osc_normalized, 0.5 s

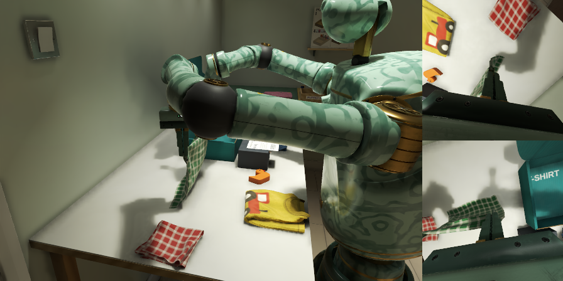R 551 -97 961, 27 -1 -96, 1 -100 2, 2. L 543 97 954, -1 1 -100, 95 32 -1, 2. Base. Camera 284 767 1266, 24 -90 -37, -97 -26 0

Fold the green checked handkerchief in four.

[-0.125, 0.002, -0.092, -0.007, 0.030, 0.000, 1.00, -0.124, 0.003, -0.084, -0.014, 0.005, -0.085, 1.00, 0.000, 0.000, 0.000]
